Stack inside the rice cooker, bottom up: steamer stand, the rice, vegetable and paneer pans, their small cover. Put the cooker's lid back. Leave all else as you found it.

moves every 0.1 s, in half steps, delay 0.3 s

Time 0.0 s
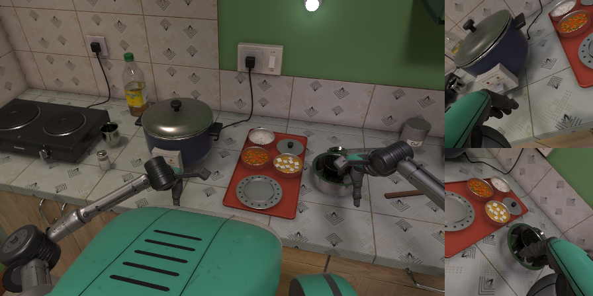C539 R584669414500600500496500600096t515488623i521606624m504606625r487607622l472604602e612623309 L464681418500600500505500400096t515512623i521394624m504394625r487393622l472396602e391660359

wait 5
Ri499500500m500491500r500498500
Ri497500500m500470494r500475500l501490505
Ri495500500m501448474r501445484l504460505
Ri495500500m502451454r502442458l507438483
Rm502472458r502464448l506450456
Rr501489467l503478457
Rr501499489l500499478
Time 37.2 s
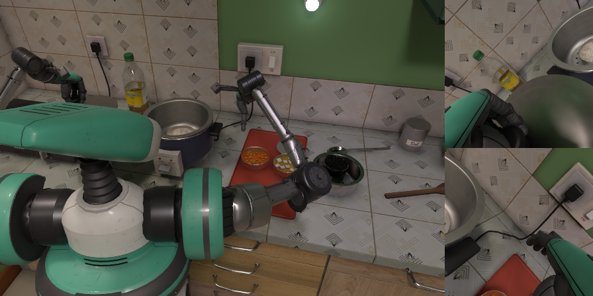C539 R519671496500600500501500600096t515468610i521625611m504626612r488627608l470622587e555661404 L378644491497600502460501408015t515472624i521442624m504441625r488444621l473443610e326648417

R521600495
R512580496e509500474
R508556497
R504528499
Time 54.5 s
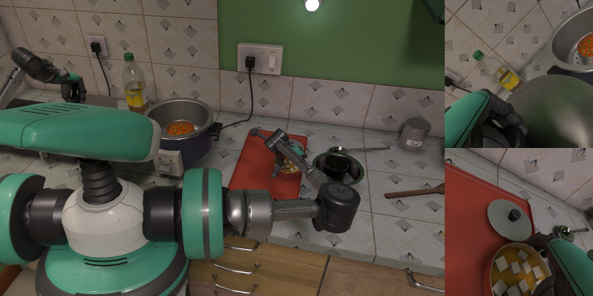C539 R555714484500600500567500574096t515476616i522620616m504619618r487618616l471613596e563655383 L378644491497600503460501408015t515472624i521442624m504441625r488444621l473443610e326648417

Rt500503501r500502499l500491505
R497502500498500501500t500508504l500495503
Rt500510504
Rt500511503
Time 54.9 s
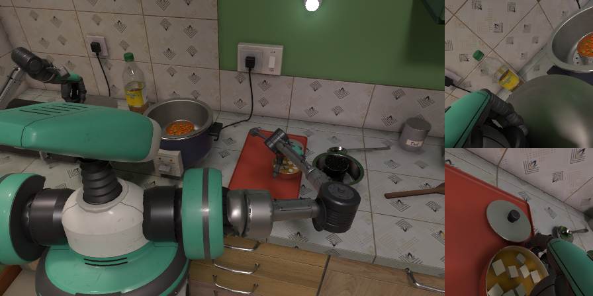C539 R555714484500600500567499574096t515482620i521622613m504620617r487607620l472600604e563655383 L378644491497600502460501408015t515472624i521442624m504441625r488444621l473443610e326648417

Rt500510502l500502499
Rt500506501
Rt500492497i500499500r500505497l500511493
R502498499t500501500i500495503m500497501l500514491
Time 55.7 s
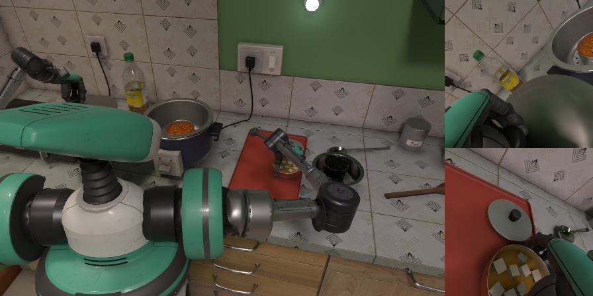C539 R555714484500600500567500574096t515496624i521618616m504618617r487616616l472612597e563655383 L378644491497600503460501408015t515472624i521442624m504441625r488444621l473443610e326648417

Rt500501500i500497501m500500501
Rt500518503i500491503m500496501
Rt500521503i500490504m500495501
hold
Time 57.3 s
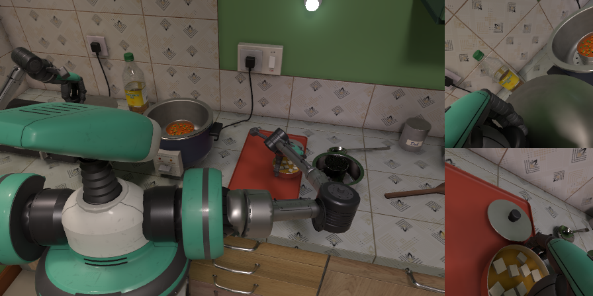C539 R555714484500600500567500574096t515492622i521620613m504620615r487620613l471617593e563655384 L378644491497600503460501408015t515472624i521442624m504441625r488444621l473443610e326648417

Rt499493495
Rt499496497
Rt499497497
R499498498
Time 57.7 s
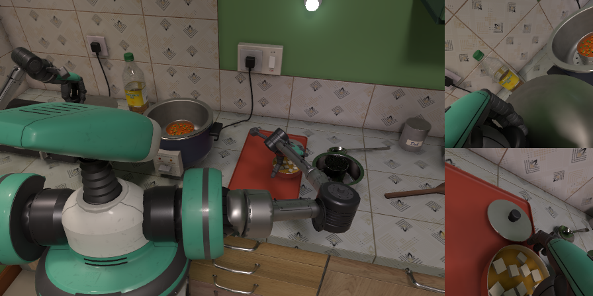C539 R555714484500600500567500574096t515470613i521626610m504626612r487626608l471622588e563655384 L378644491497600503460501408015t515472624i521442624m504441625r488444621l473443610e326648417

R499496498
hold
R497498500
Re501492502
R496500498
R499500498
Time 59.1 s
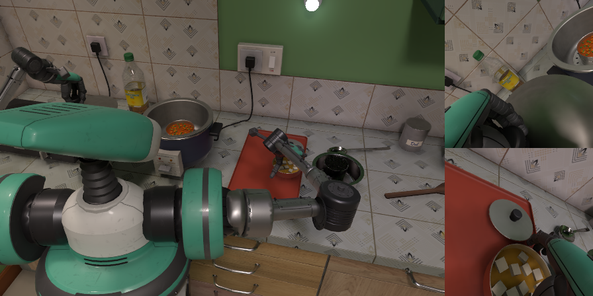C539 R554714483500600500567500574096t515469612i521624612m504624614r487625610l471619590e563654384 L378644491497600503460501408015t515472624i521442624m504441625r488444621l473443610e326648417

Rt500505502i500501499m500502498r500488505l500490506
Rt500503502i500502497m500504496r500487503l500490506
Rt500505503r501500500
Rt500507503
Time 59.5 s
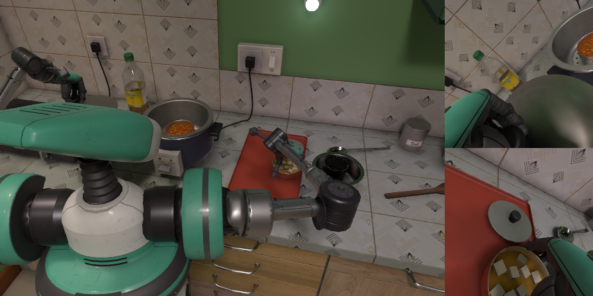C539 R555713484500600500567499574096t515481619i521616619m504615622r487609620l472604602e563654384 L378644491497600503460501408015t515472624i521442624m504441625r488444621l473443610e326648417

Rt500512503l501498501
Rt500513503l501497501
Rt500508501l500496502
Rt500494498m500499500r499505497l500509495
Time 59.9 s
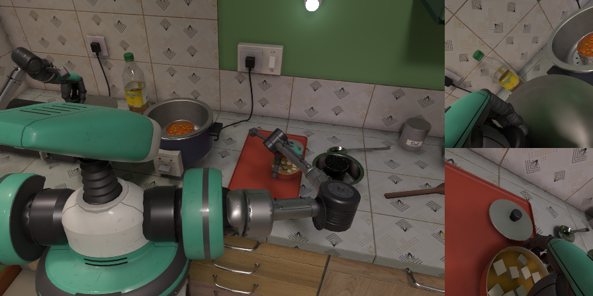C539 R554714483500600500567500574096t515489623i522619616m504619618r488609620l472598606e563654384 L378644491497600502460501408015t515472624i521442624m504441625r488444621l473443610e326648417

Rt500503500i499495502m500496501l500514492
Rt500514502i499490504m500494502r500503498
Rt500521503i499489504m500494502r500498501
hold
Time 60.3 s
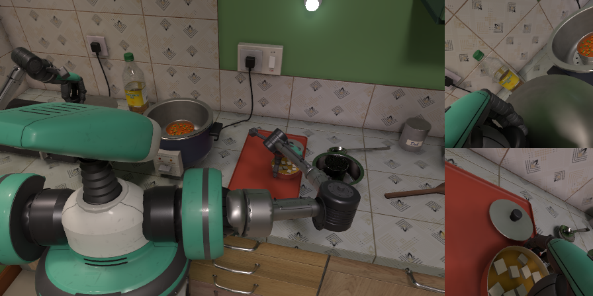C539 R554714483500600500567500574096t515492623i521618616m504617618r487613618l472605602e563654384 L378644491497600503460501408015t515472624i521442624m504441625r488444621l473443610e326648417

Ri500491503m500496501r500497501
Rt501515501r500499500
Rr500501500
Rr500499500
hold
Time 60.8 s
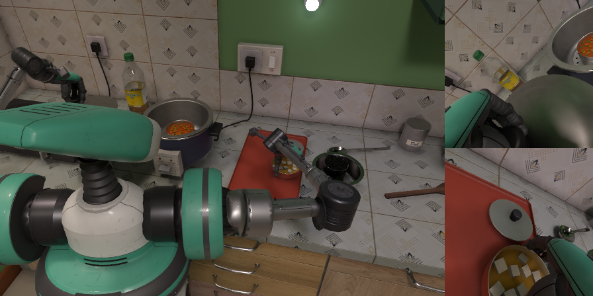C539 R554714483500600499567500574096t515498624i521614618m504615619r487611619l472610599e563654384 L378644491497600502460501408015t515472624i521442624m504441625r488444621l473443610e326648417

Rr501500500
Rm500495501r500499500
Rt501522503i499483507m500488505l500494504
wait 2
R499500498t500525503i499485506m501491503
R500496497
R502488499
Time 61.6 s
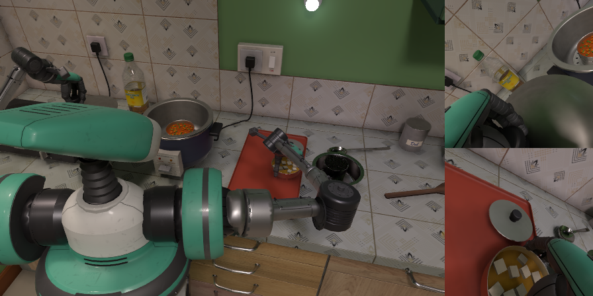C539 R554713483500600500567500574096t515496625i521614619m504613622r487610619l472604603e563654384 L378644491497600503460501408015t515472624i521442624m504441625r488444621l473443610e326648417

R502476499
R500456500
R497440500
R483422504500494500500i499483505m500492501
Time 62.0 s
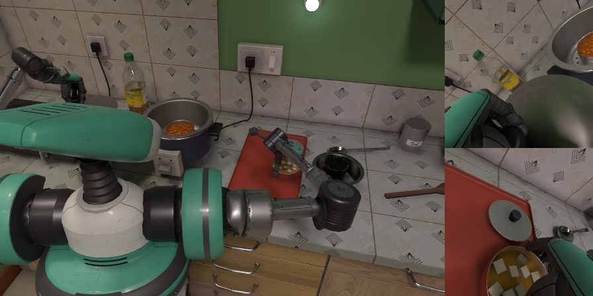C539 R554712483500600500567500574096t515495625i521615620m504614622r487610619l473603603e564653384 L378644491497600502460501408015t515472624i521442624m504441625r488444621l473443610e326648417

R465412510500486500500
R442414515500476500500
R422422518500468500500
R412428521500464500500
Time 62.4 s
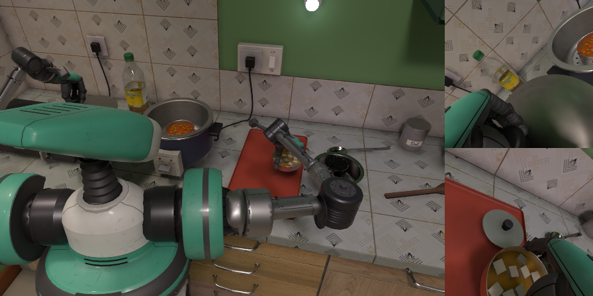C539 R552700484500600500565500576096t515495625i521614620m504613622r487610619l473603603e564651384 L378644491497600503460501408015t515472624i521442624m504441625r488444621l473443610e326648417

R410430522500464500500
R410430522502464499500
R410430522502464499500
R410430522500464500500
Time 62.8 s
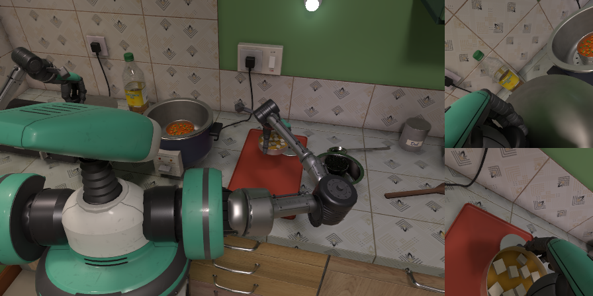C539 R537684488500600499547501588096t515495625i521614619m504613622r487610619l473603603e560657393 L378644491497600502460501408015t515472624i521442624m504441625r488444621l473443610e326648417

R410432522500466500500
R409434523500466500500
R406436523500466500500i498484505m501493501r501498501
R401448524501468502500
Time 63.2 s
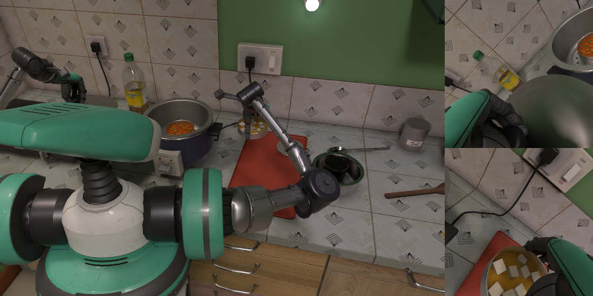C539 R518671493500600500523500597096t515495625i521614619m504613622r487610619l473603603e553661408 L378644491497600503460501408015t515472624i521442624m504441625r488444621l473443610e326648417

R397462524501472502500
R393480525500476500500
R389492527502478499500r500497501e439490553
R388502528503482500500
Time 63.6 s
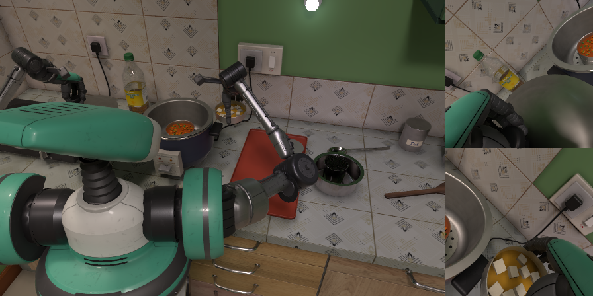C539 R499659498500600499500501600096t515495625i521614619m504614622r488610619l473603603e542659422 L378644491497600503460501408015t515472624i521442624m504441625r488444621l473443610e326648417

R389506527501482502500
R397524524501484502500
R406544523501486502500
R431570517501490502500
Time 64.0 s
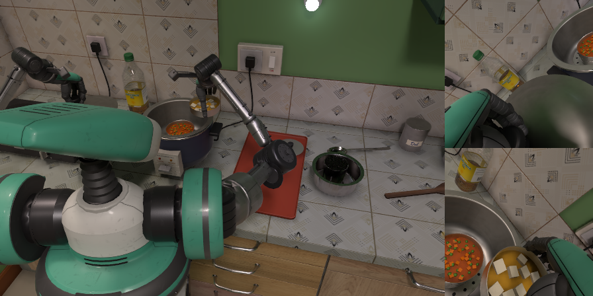C539 R476658505500600500485501599096t515495625i521614619m504614622r487610619l473603603e528658433 L378644491497600502460501408015t515472624i521442624m504441625r488444621l473443610e326648417

R455584510501492502500
R482578503
R494558499
R502530499
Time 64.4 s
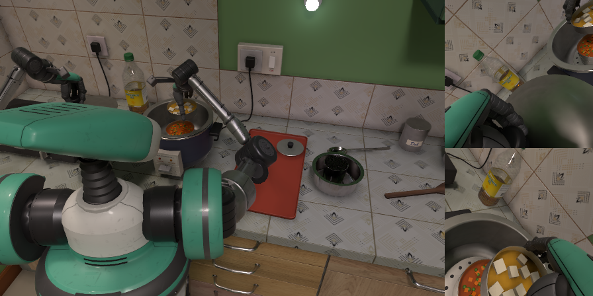C539 R459669509500600499476501597096t515495625i521614619m504614622r487610619l473603603e520663436 L378644491497600502460501408015t515472624i521442624m504441625r488444621l473443610e326648417

hold
hold
hold
R499506498
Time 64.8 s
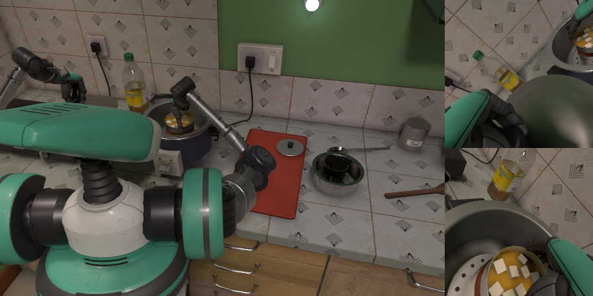C539 R458680510500600500475500597096t515495625i521614619m504614622r487610619l473603603e521667434 L378644491497600502460501408015t515472624i521442624m504441625r488444621l473443610e326648417

R499516498
R499520498m501494501r501496502
R499516498t500519503i499488505m501496501r500497501
R499510498t500506501i500496501m500498500r500499500
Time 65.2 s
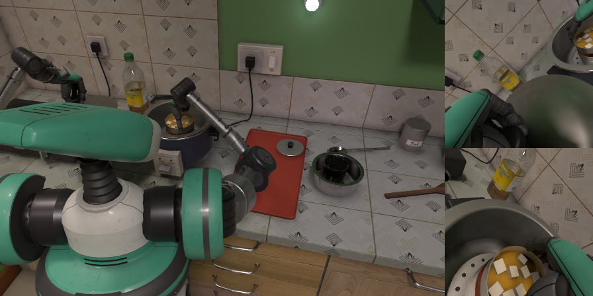C539 R458682510500600500475500597096t515495625i521614619m504614622r487610619l473603603e521668434 L378644491497600502460501408015t515472624i521442624m504441625r488444621l473443610e326648417

Rt500500499i500500499m500501500r500501499
Rt500500499i500501499m500501499r500502499
R502500499t500499499i500502499m500502498r500503498l500502499
Rt500497499i500503499m500503498r500503498l500503498
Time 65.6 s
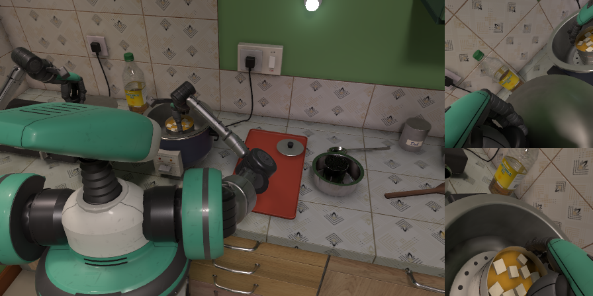C539 R457684509500600500475500597096t515494624i521615619m504614621r487610619l473603603e521669433 L378644491497600503460501408015t515472624i521442624m504441625r488444621l473443610e326648417

Rt500492496i500505496m500506496r500506496l501504497
Rt500485493i500509493m500509493r500509494l499514489
Rt500483491i500506495m500506495r500509495
Rt501488494i500501499m500502498
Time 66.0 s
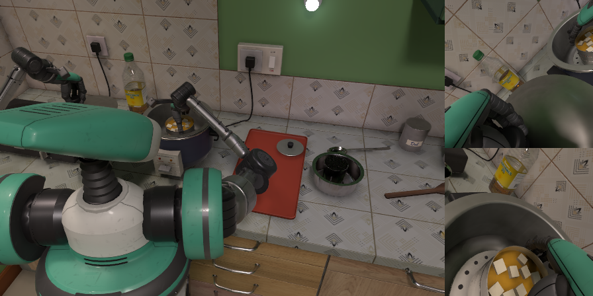C539 R458684509500600500475500597096t515490623i521619617m504618619r487614616l473604602e521669433 L378644491497600502460501408015t515472624i521442624m504441625r488444621l473443610e326648417

R500496500t500493496
R500474500l499503497
R500448500i500499501e496470512
R506418498502500499500
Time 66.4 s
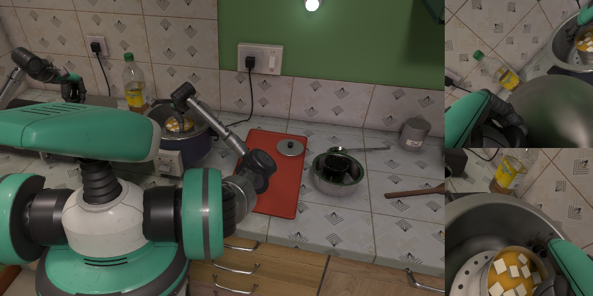C539 R458684509500600500475500597096t516473614i521623613m504623614r487623611l472617593e521669433 L378644491497600502460501408015t515472624i521442624m504441625r488444621l473443610e326648417

R516404498502502499500
R546416502500504500500
R575442505500508500500t500503502i500496502m500497502r500497502l500497503
R601470507500512500500t500507505i500491506m500492506r500491506l500491507
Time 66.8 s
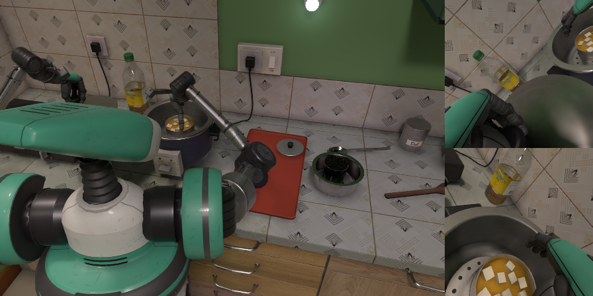C539 R459669509500600500476500597096t515472614i521622614m504623614r487623611l471618592e520662436 L378644491497600502460501408015t515472624i521442624m504441625r488444621l473443610e326648417

R612488506500512500500t500512507i500488508m500488508r500488508l500488509
R617500505500512500500t500509505i500489507m500488507r500488507l500489508
R615500507500512500500i500488506m500488505r500488505l501490506
R613502508499512498500t500504502i500488504m500489503r500488502l501492505e550492467
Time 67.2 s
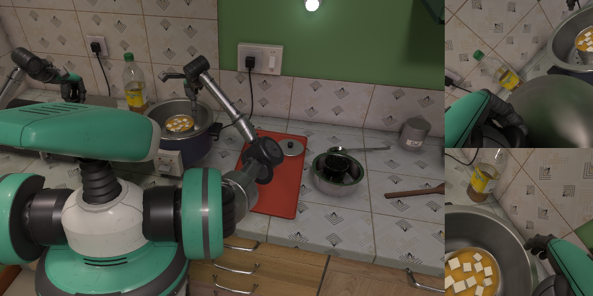C539 R477662511500600500482500598096t515479618i521614619m504616620r487615617l472609599e528659433 L378644491497600502460501408015t515472624i521442624m504441625r488444621l473443610e326648417

R613506508499514498500t500505502i500489502m500490501r500490501l500494503
R613516508500514500500t500508503i500491500m500489500r500488500
R611524507500512500500t500509502i500490500m500488500r500488500l500496502
R608534507500512500500t500508501i500488500m500487500r500488500l500498501
